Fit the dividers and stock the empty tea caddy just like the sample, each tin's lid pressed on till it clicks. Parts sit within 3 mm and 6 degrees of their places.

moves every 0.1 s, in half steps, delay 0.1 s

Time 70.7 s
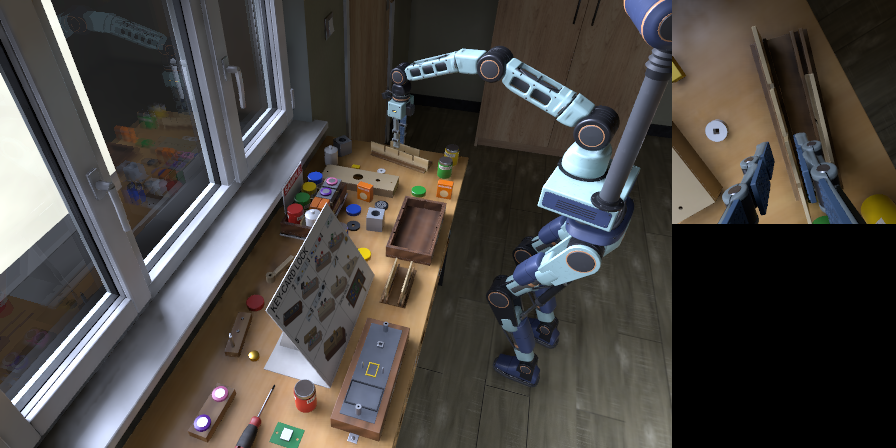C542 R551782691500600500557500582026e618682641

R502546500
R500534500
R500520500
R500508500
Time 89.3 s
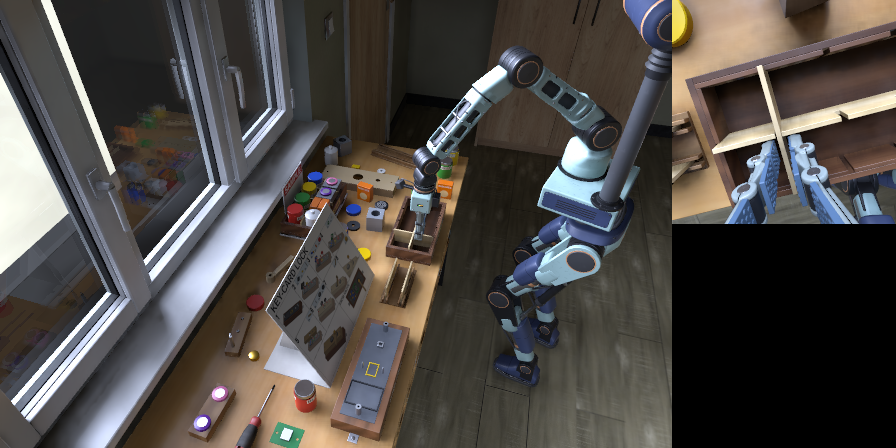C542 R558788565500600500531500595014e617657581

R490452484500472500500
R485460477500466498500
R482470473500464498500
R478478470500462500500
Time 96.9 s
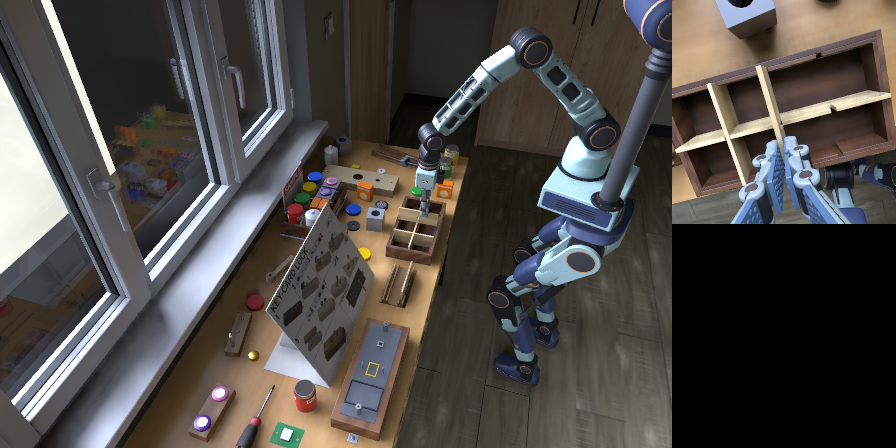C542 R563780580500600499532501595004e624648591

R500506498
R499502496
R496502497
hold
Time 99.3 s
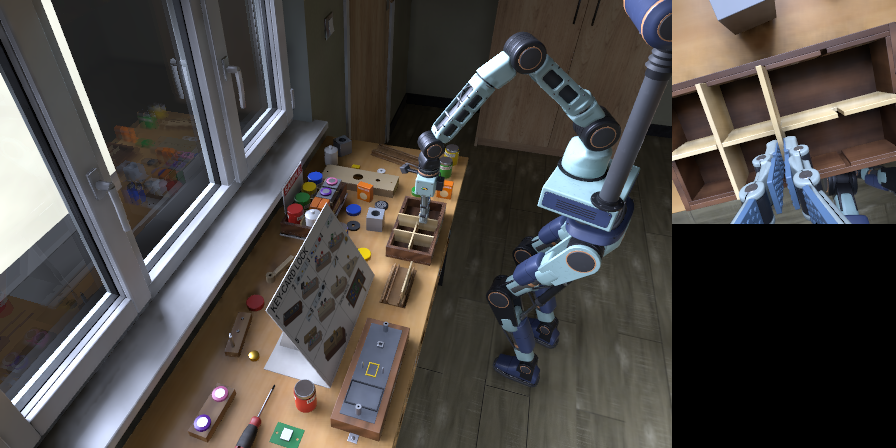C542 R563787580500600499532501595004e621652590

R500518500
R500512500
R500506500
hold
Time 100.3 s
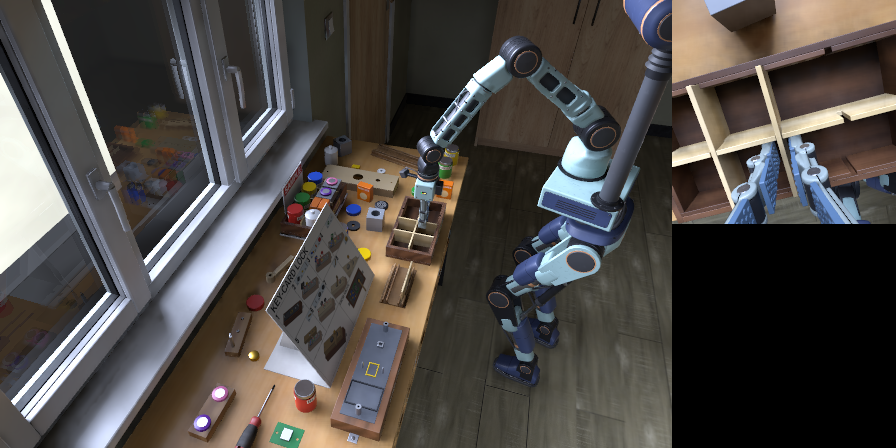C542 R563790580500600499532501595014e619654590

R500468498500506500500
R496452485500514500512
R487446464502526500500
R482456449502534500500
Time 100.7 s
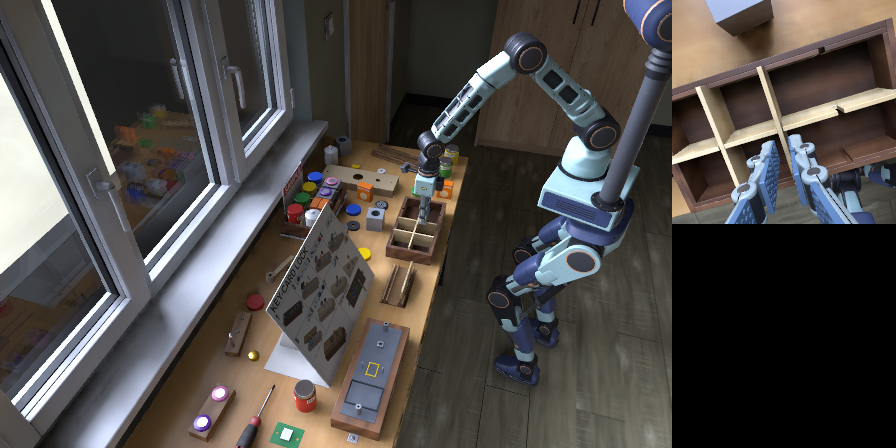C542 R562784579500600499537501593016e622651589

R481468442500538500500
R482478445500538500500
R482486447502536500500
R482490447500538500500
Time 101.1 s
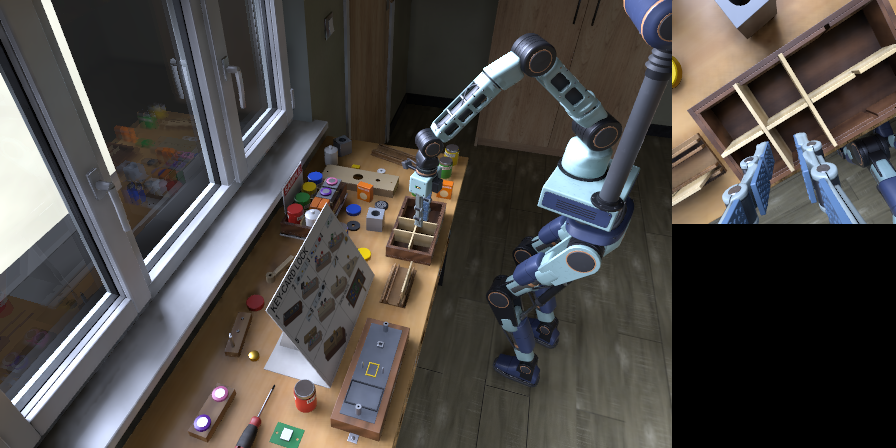C542 R558776567500600499561501579026e624650581

R482492447500538500500
R482492449500538502500
R485494451500536502500
R485494451500538500500
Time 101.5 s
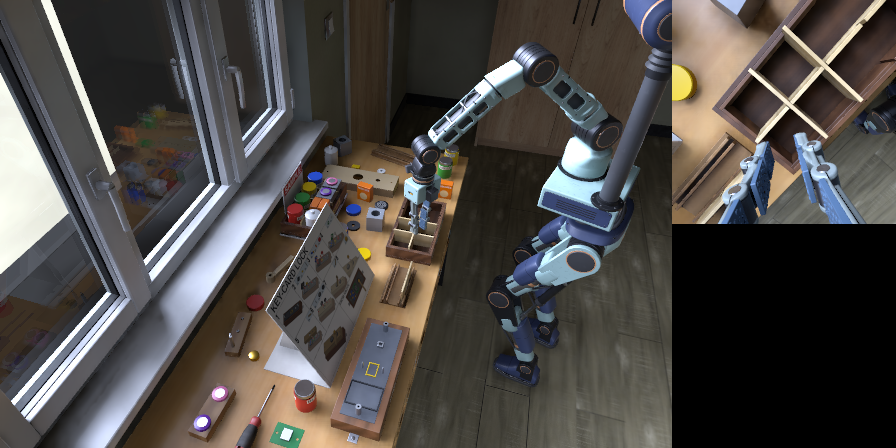C542 R555774555500600500581500558026e623652572

R483496451502538500500
R483498451502538500500
R484496449500538502500
R484498449500538502500
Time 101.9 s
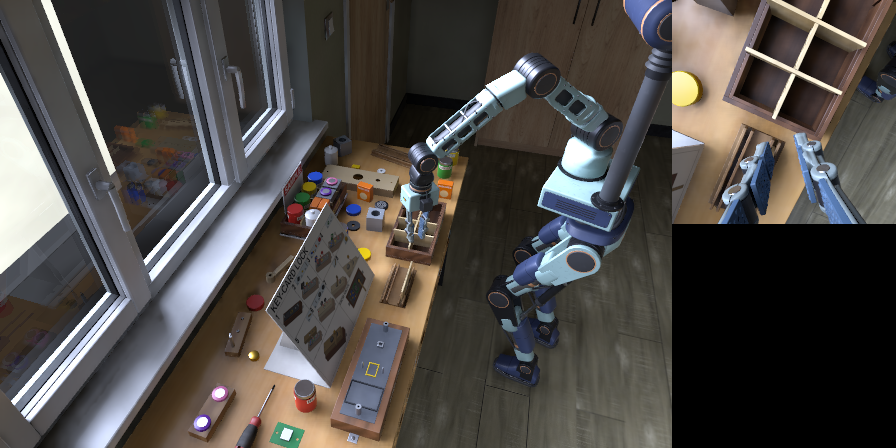C542 R551773544500600501595500533026e622657564

R482498449500536500500
R482502447500536500500
R482502445500538502500
R481504438500538502500
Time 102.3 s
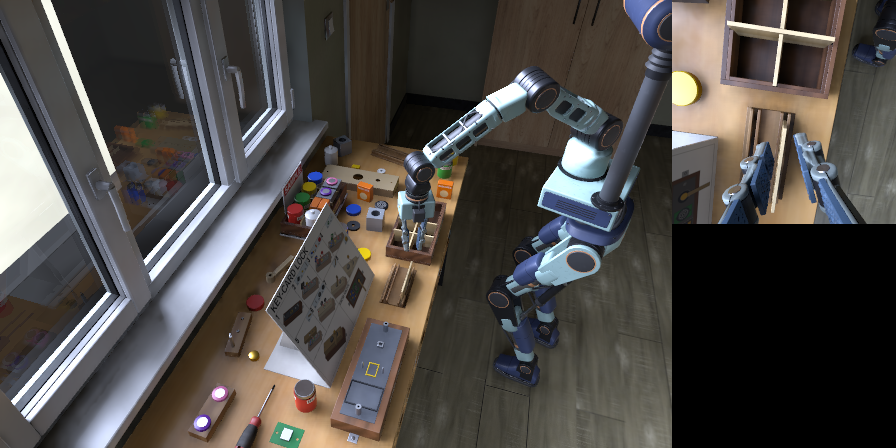C542 R547773533500600501600500505026e621663557

R478508436500538500500
R479518440500534500500
R483528451500528502500
R491526468500518502500
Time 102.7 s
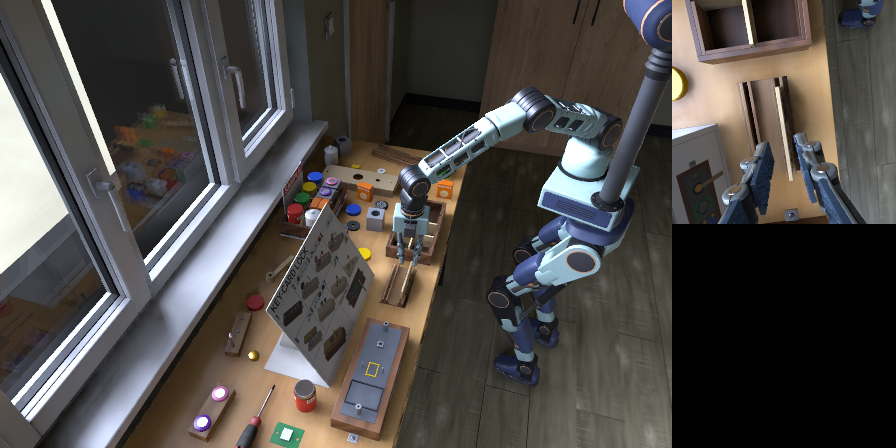C542 R543775519501600501597499477026e618673549

R496514485
hold
R500498502
hold
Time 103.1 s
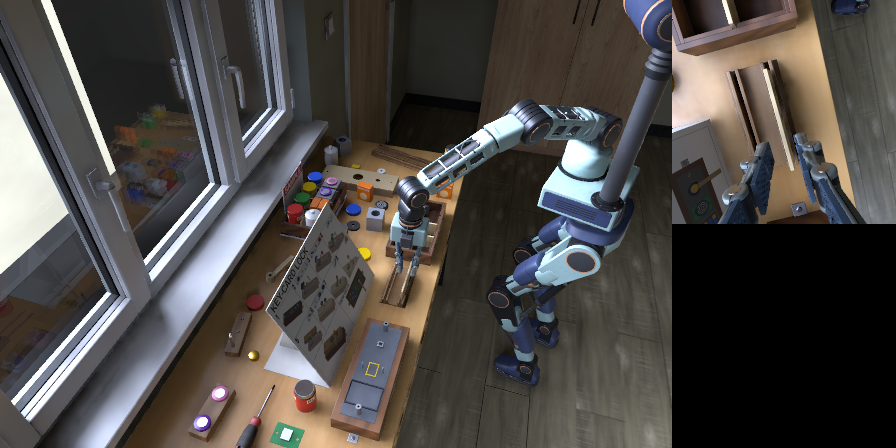C542 R542778515500600501595500469026e617679546

R500512500
R498538500498502500500
R498552500
R498550500
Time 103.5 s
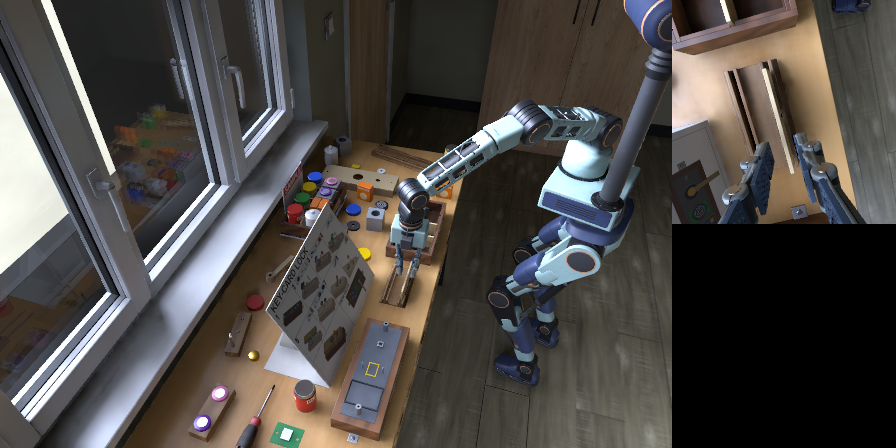C542 R542782515500600500595500468026e617680546

R500538498
R500528500
R500514500
hold
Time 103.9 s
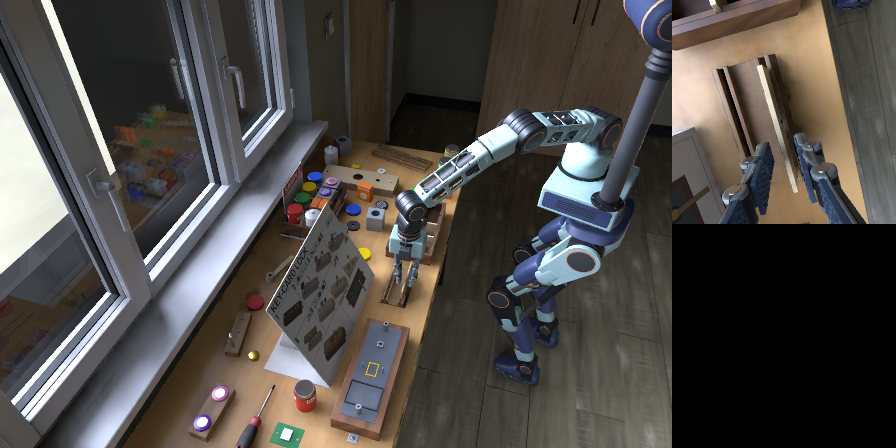C542 R541790515500600500595500468026e615685546

hold
R500500500500500500474
hold
hold
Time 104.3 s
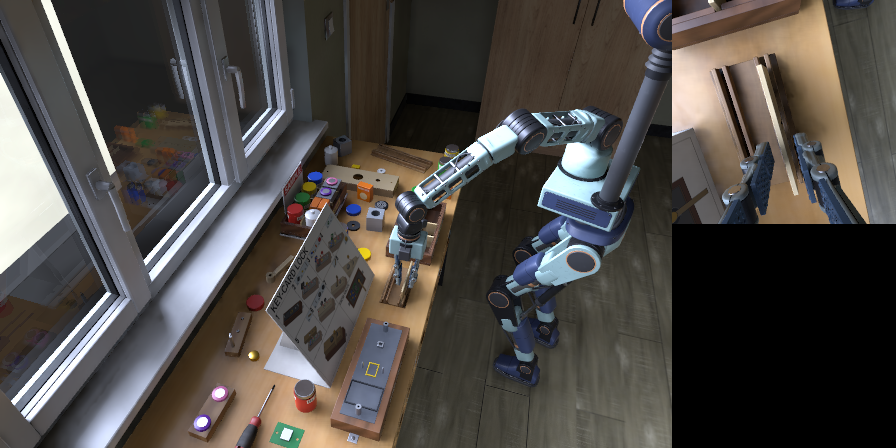C542 R541791515500600500595500468024e615685546

hold
hold
hold
hold
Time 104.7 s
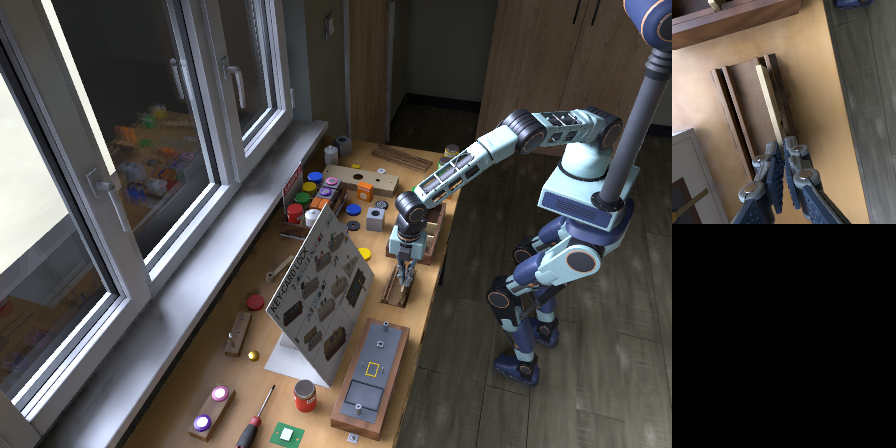C542 R541791515500600500595500468004e615685546

hold
R500490500500498500500
R500470500
R503446509500490500500
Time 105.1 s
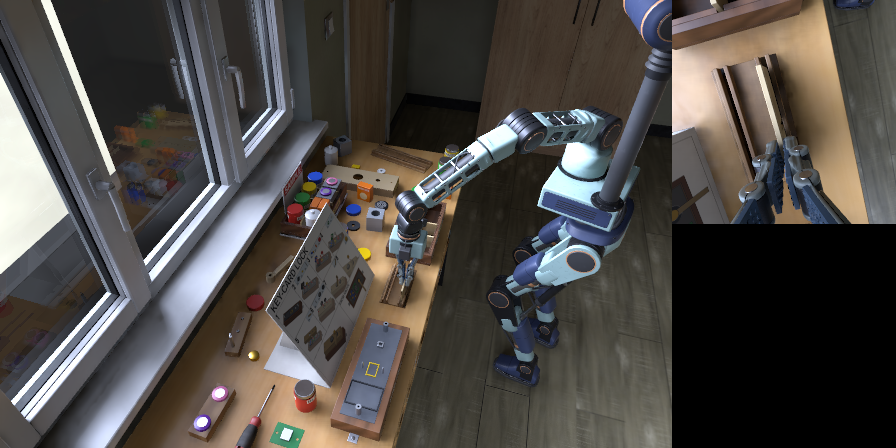C542 R541789515500600500595500469004e615685546

R508428524500478500500
R514428541500470500500
R520442556500466498500
R520460564500464498500
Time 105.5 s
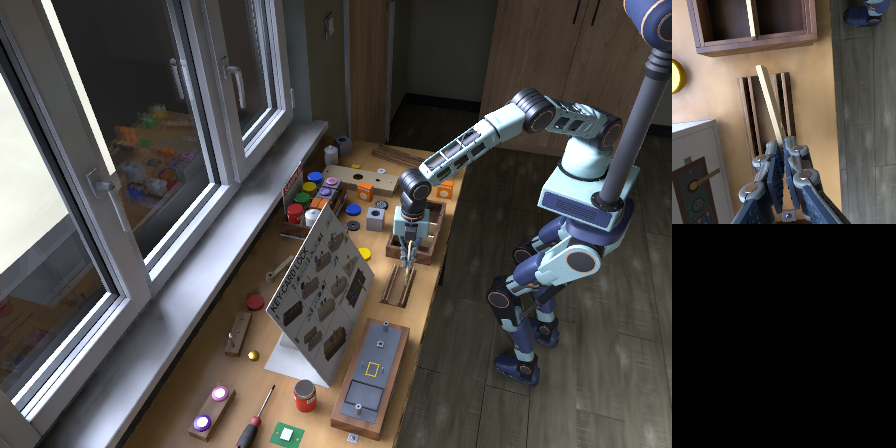C542 R544775521499600499599501486004e618672550

R520472566500464498500
R522478566500464498500
R521486562500464498500
R521490560500464498500
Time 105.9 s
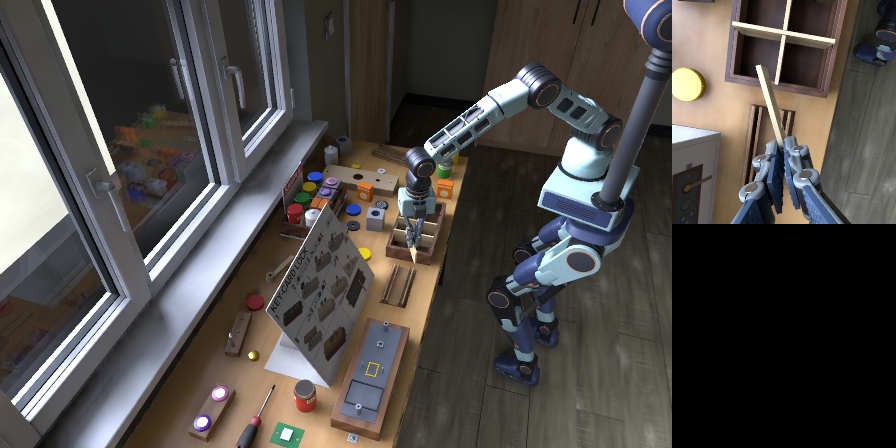C542 R548769536500600499599500514004e622660559

R519490562502464500500
R519492560500464500500
R519494558500464498500
R519496558500464498500
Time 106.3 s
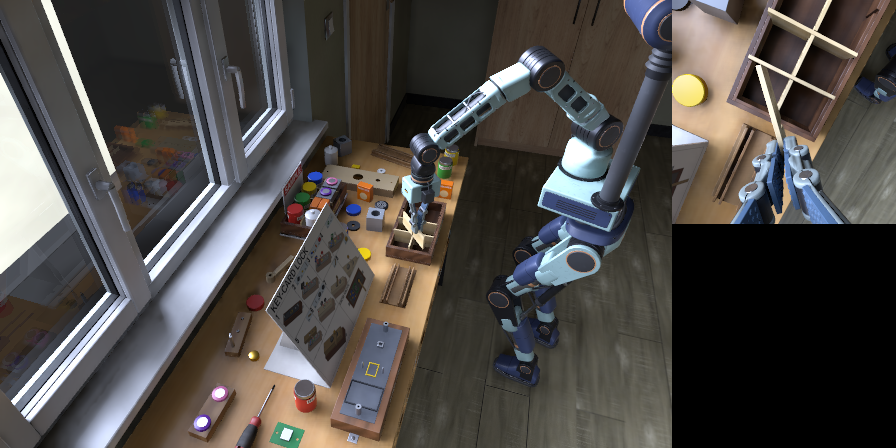C542 R553767549500600499591501541004e625652567

R519496560500464500500
R519496558500466500500
R519498560500464498500
R521500562500464498500
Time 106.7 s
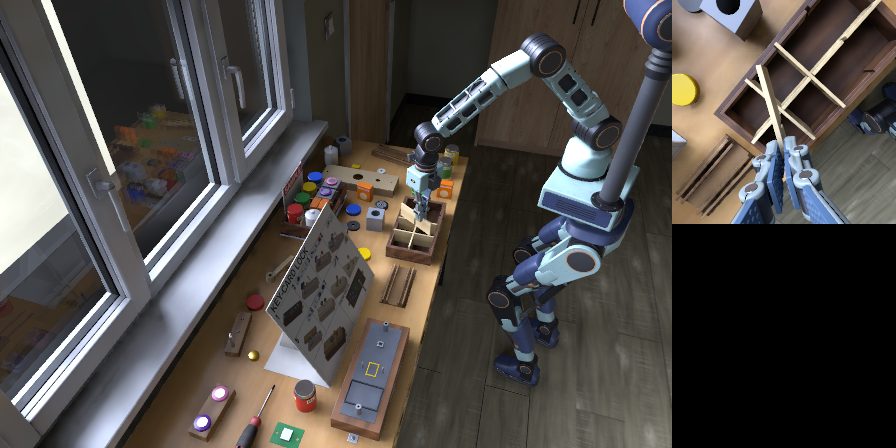C542 R557767562500600500577500564004e627647576

R520500564500464500500
R522502566500464500500
R524502568500464498500
R525506573500464498500
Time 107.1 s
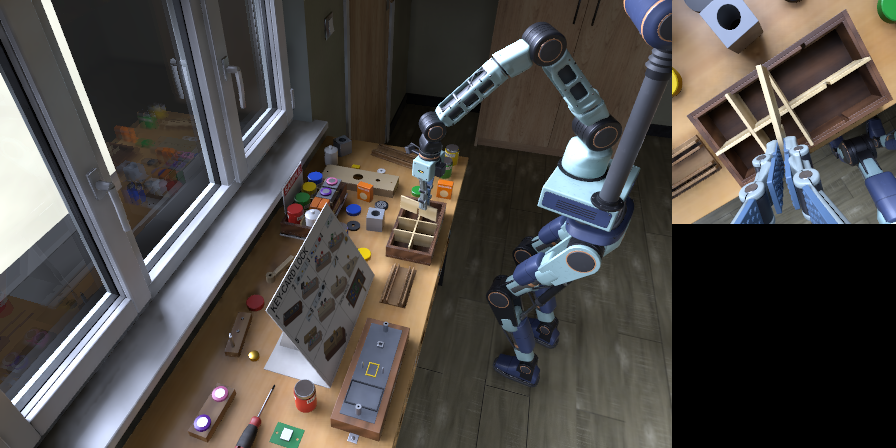C542 R562767577500600500556501583004e630643585

R526512579500464500500
R525520573500470500500
R518528553500478500500
R509524530500486498500
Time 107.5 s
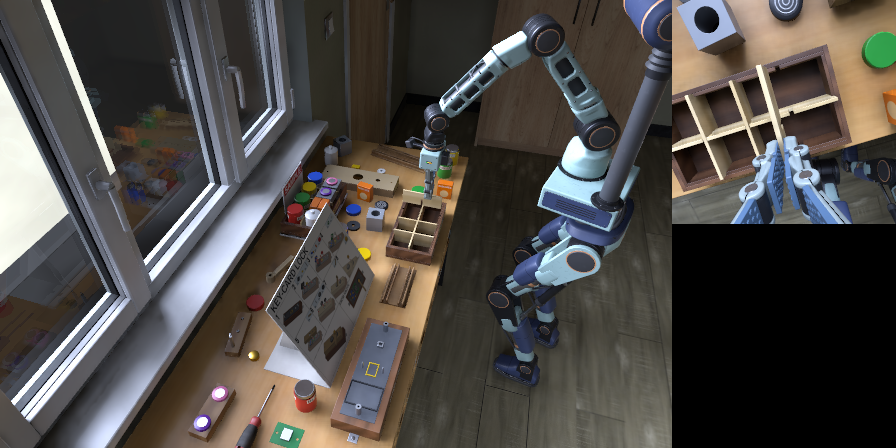C542 R567770593500600499534501594004e632641594

R504512513
R502502502
R500500498502500502500
hold
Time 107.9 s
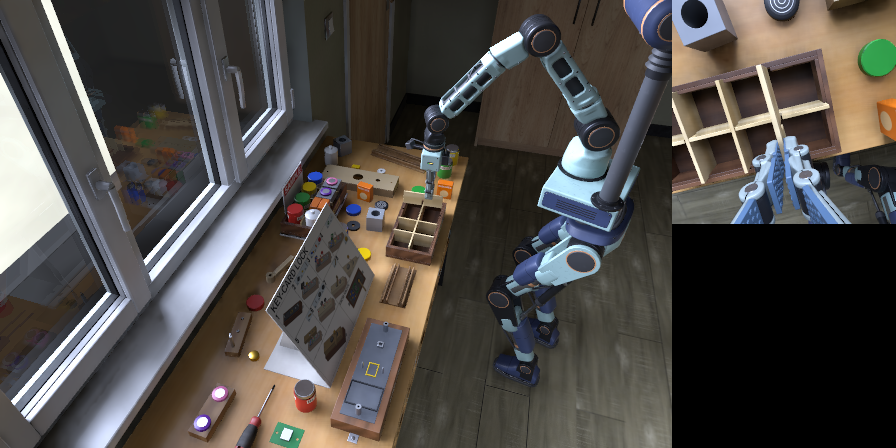C542 R568773595500600500530500595004e631643597

R500500500500500500500
R500508502
R500522500497504504500
R500530500
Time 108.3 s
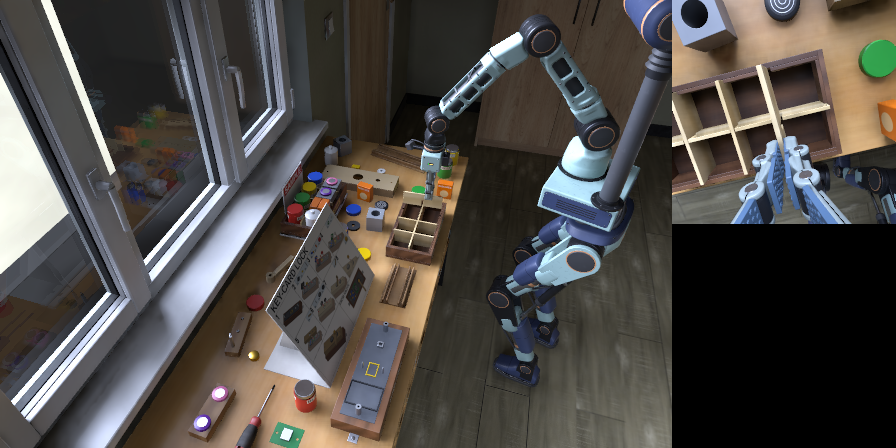C542 R568774595500600500530500595004e630643596

R502528500500502502500
R500522500
R500514500
R500508500
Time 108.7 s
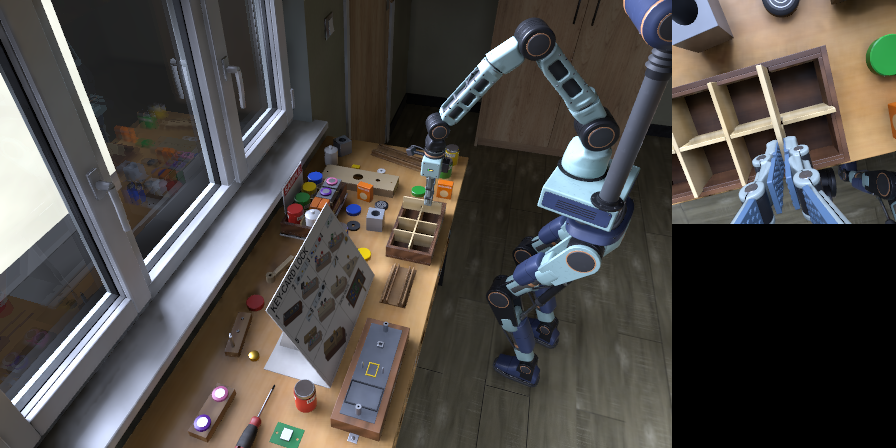C542 R568780595498600499532501595004e628645597

R498504498
R496502497
hold
R500502502
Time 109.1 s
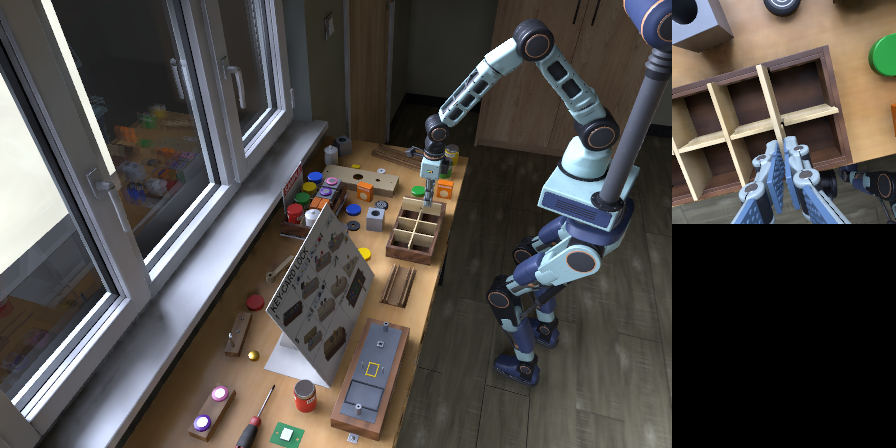C542 R568781595498600499532501595004e627646597

R501502506
R503502507
R506502503
R504502499
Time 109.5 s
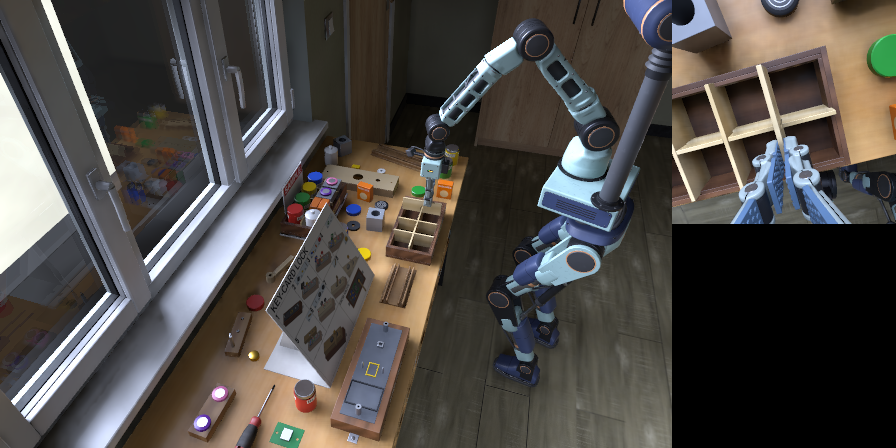C542 R568781596498600499532502595004e627646597

R503502496
R499506496
R498512498
R498514502
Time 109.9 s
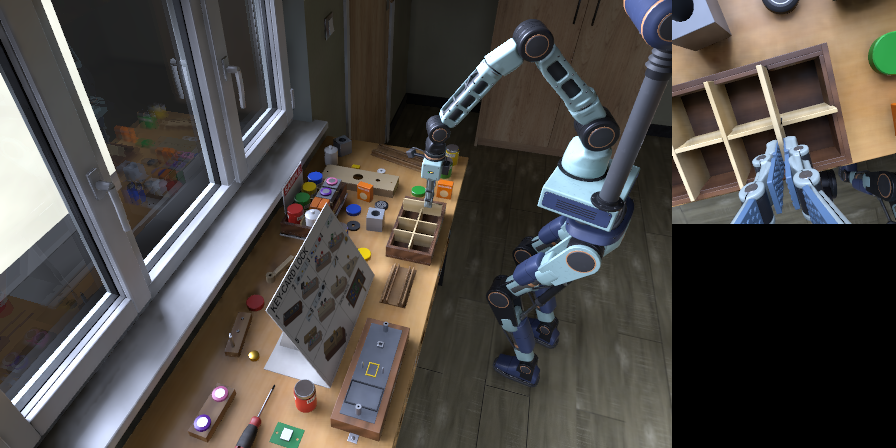C542 R568782595498600499532501595004e627646597

R496508499
R496502499
R498500502
R499502504
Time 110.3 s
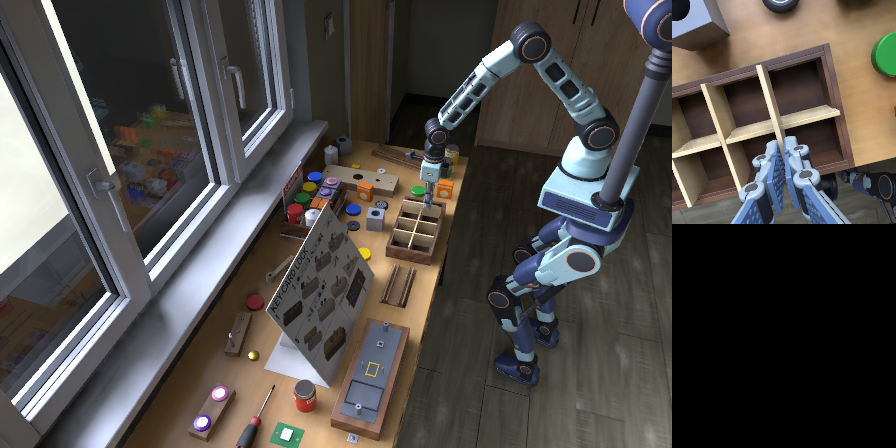C542 R568784595498600499532501595004e625647597

R503502505
R504502501
R503500496
R501504496
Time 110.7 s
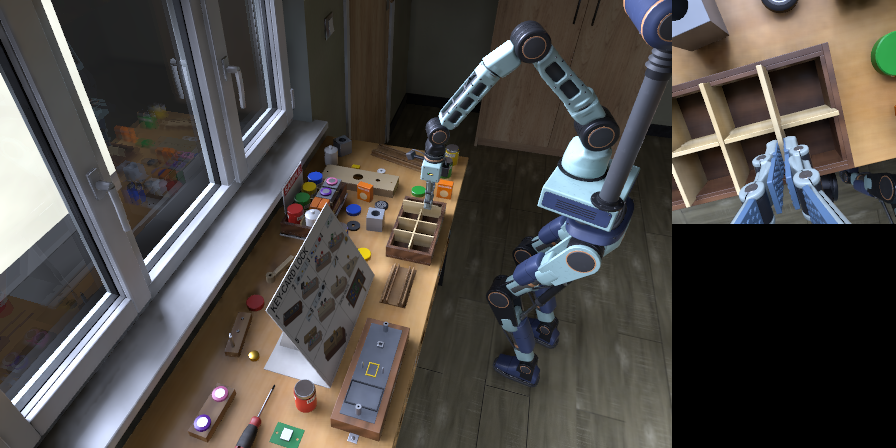C542 R568784596498600499532502595004e626647597

R498512500
R498520502
R498524500
R500520500
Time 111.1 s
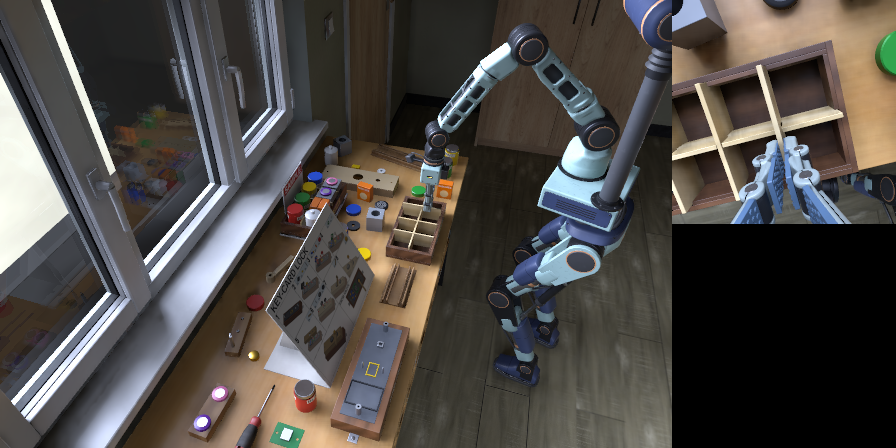C542 R568787596498600499532501595004e624648597

R500514500
R500510500
hold
hold
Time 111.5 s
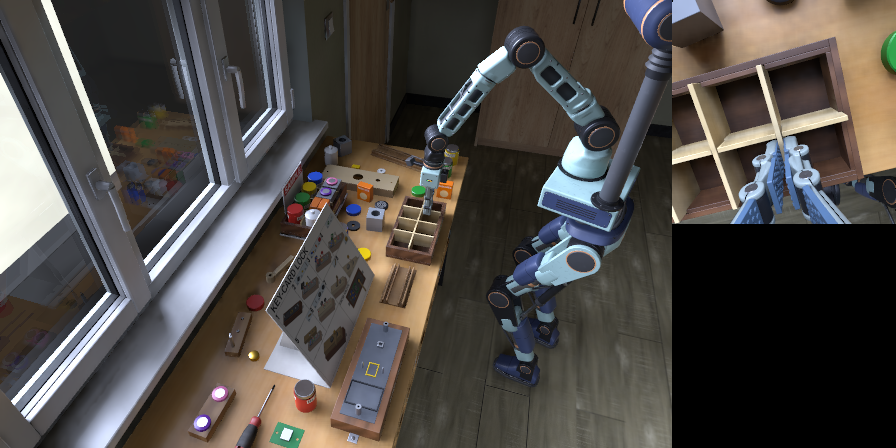C542 R568790595498600499532501595004e622650597

R500502500500500500510
R500502500500500500508
hold
hold
R500488500
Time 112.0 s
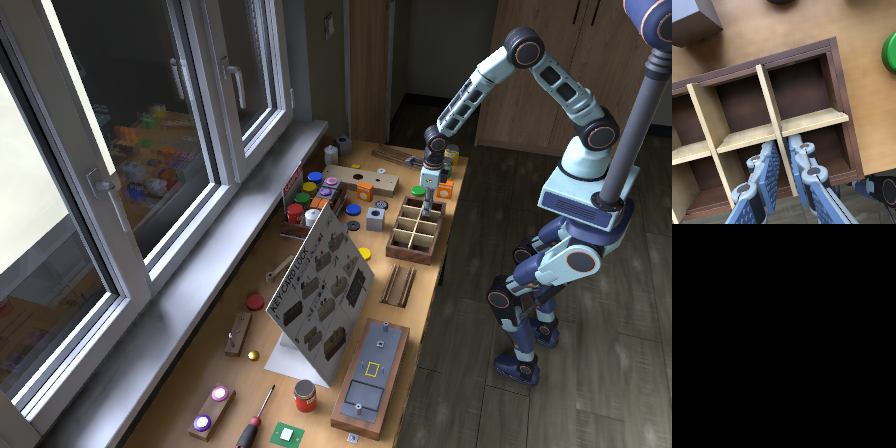C542 R568790595498600499532501595014e622651597

R500470502
R499452516500500500540
R500442540500500500540
R497448568500500500540
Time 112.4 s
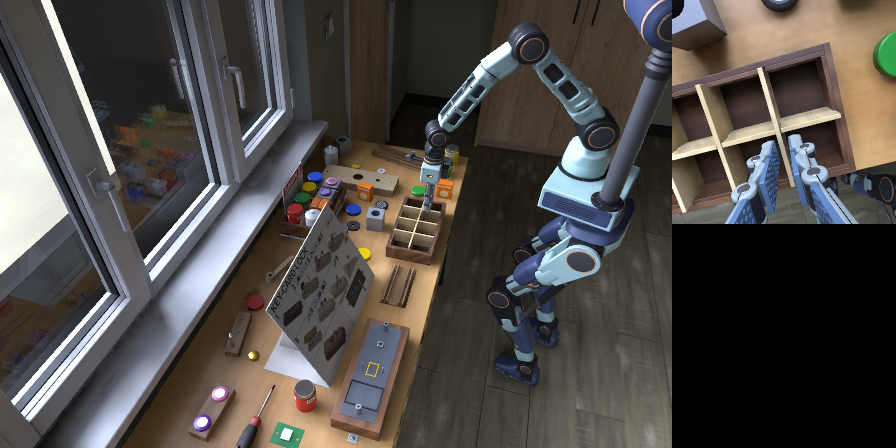C542 R568784597498600499532501595016e625647598

R496466588500500498540
R495486598500500498538
R496498603500500498500
R496506601500500498500
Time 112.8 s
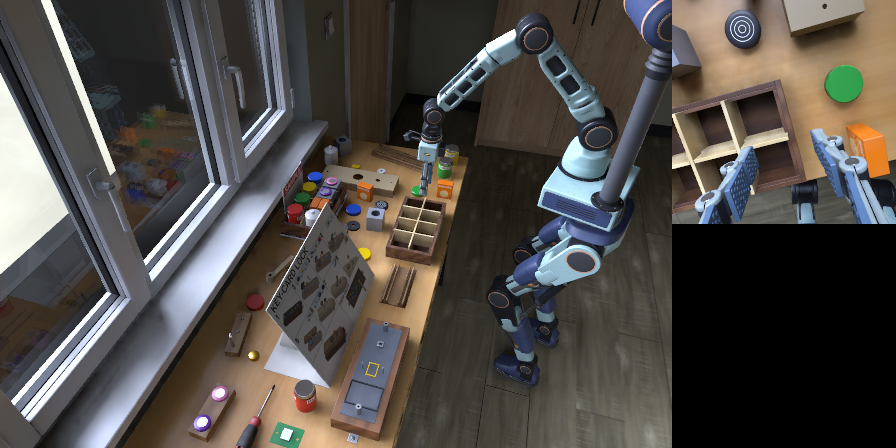C542 R567776615499600499532501595068e630645606

R497514599
R497524581
R498532554502500498500
R498530528
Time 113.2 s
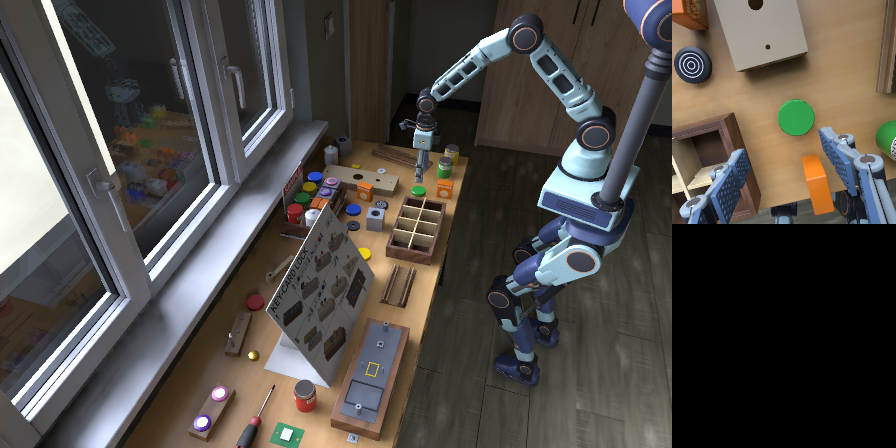C542 R567779636500600499532501595077e628649617

hold
R502502502
hold
hold
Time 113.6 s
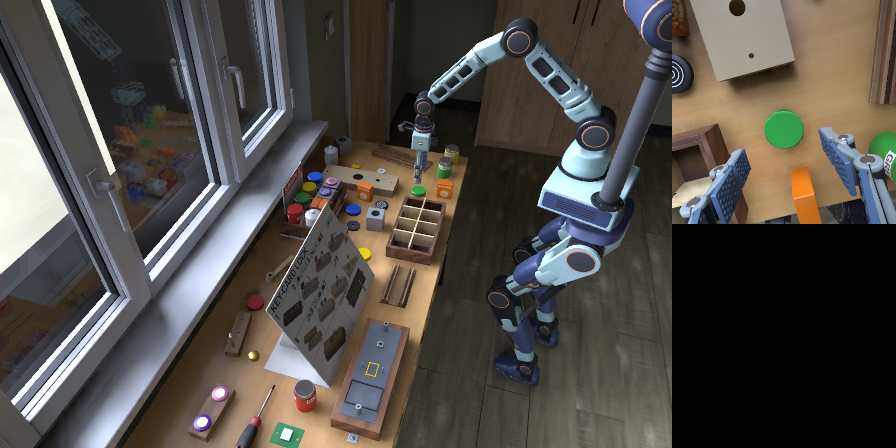C542 R566783639500600500532500595077e626652619

R498548500
R498590500
R500584500
R500544500
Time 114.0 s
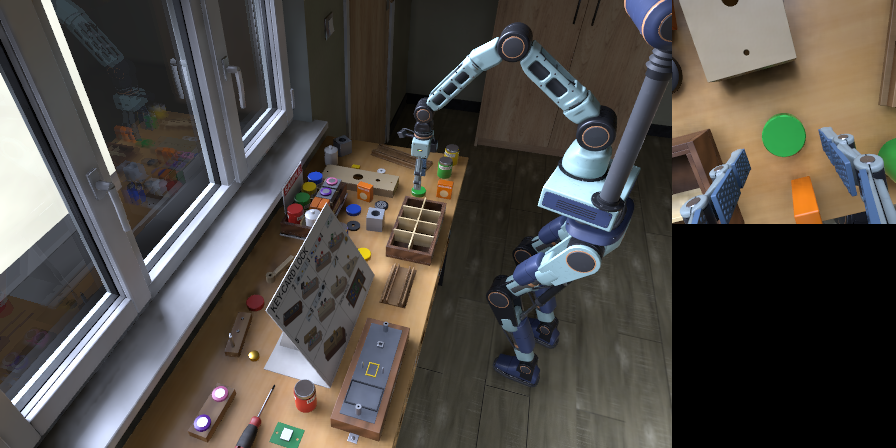C542 R566793639501600500532500595077e621658620

R502524500
R500518500500500502500
R500510500
hold
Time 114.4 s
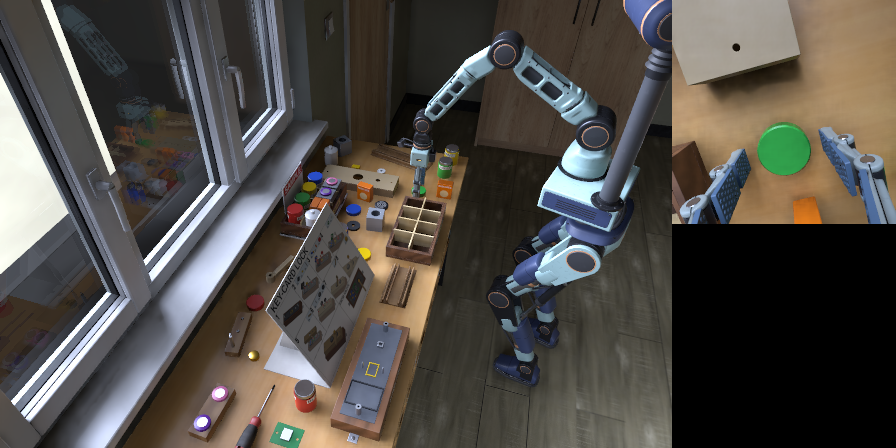C542 R566800640500600500532500595077e618662622

hold
R500500500500500500460
R500500500500500500460
R500500500500500500460
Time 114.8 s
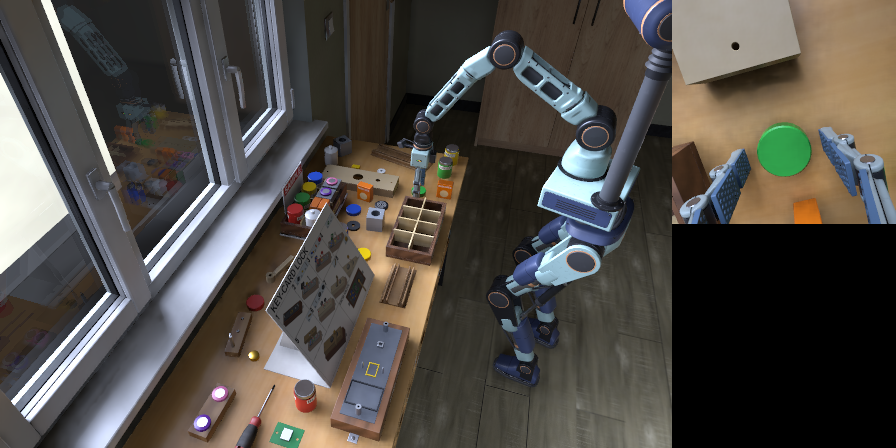C542 R566800640500600500532500595076e618663622

R500500500500500500460
R500500500500500500460
R500500500500500500490
R500496500500500500490
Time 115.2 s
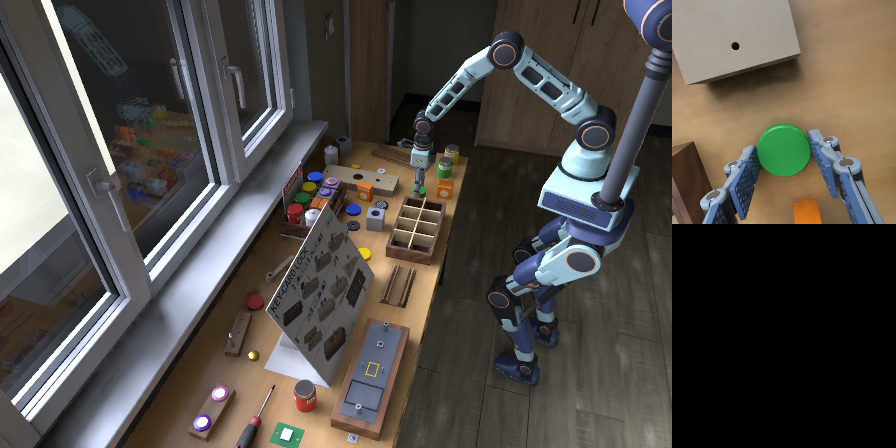C542 R566800639500600500532500595054e618663622

R500480500500498500490
R503460505
R516438517500498500500
R530426531500498500500
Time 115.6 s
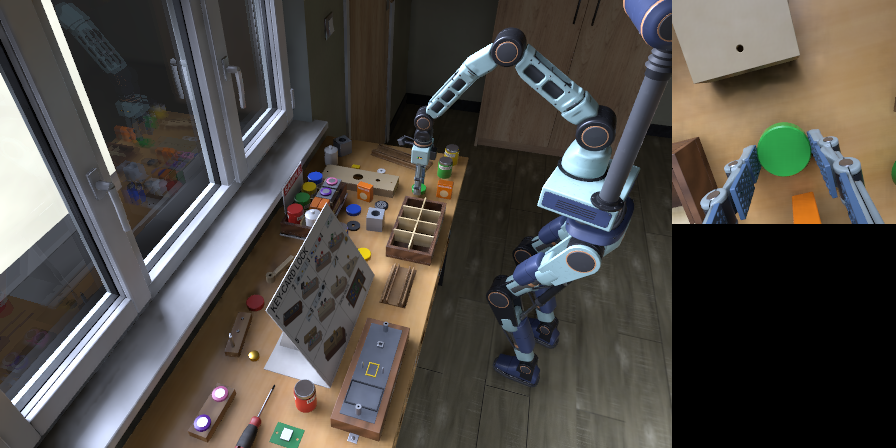C542 R567796640500600500531500595053e621659621

R542424545500496500500
R550430554500494498500
R555440559498494498500
R559444564498494498500
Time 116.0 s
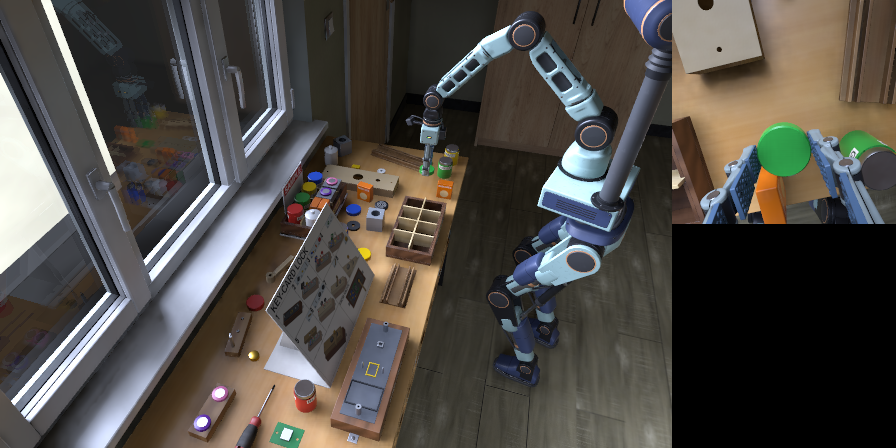C542 R575780649499600501528500596053e632648623

R560452566
R561464562500496498500
R547490550
R531512533500498500500
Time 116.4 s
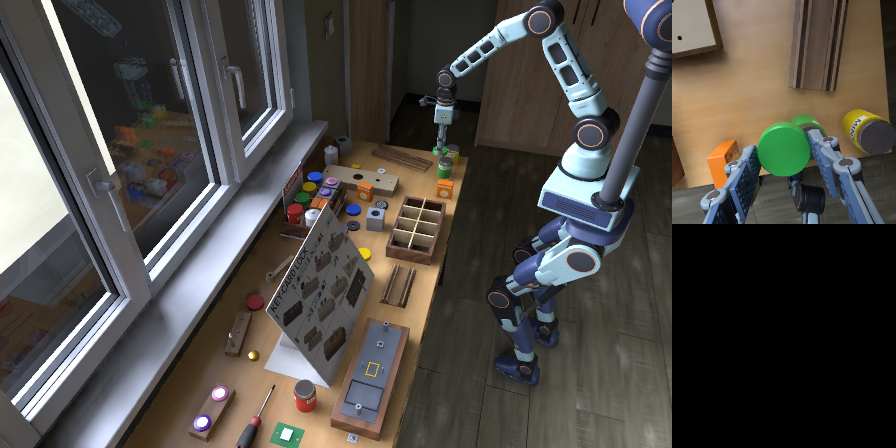C542 R588769663500600500524500597053e644642627

R514514516
hold
R500500500
hold
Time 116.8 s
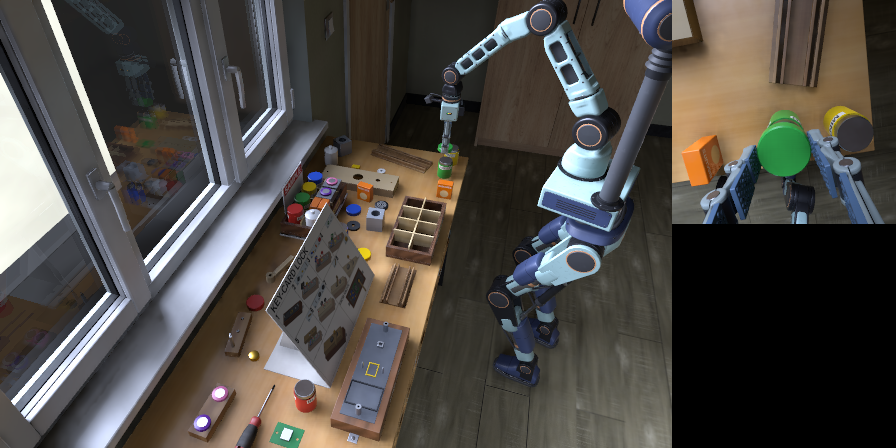C542 R593771668500600500523500597053e645642630

R502506500
R507534497
R513562496502500498500
R510556498
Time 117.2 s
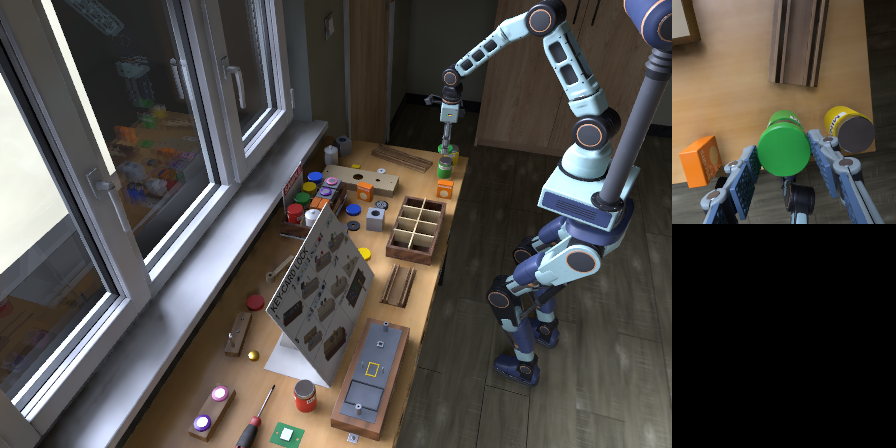C542 R593774667500600500523500597053e644643631

R504534499
R500522498
R498518498
R500512500
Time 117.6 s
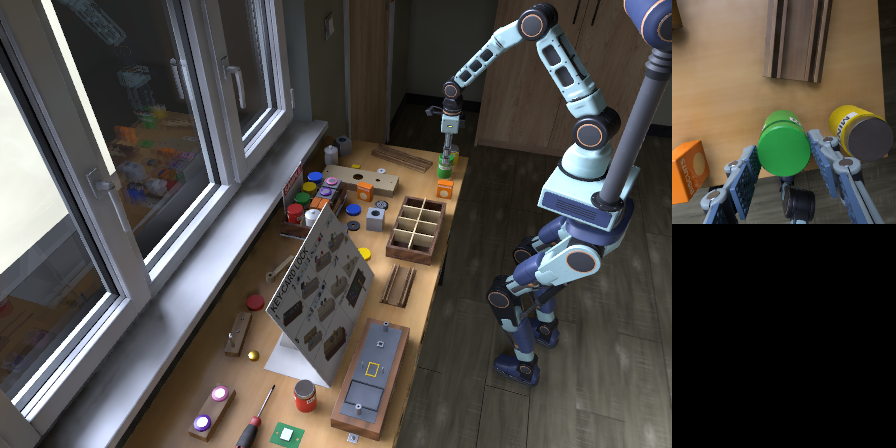C542 R595783667500600501523499597053e641647633

R500506500500500500510
R500504500500500500509
hold
hold
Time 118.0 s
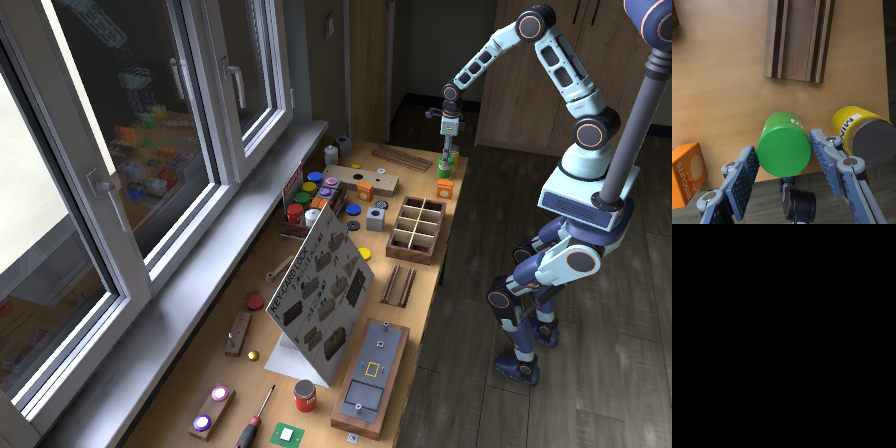C542 R595785667500600501523499597063e640648634

R500496500
R500484502
R500474500
R500482500
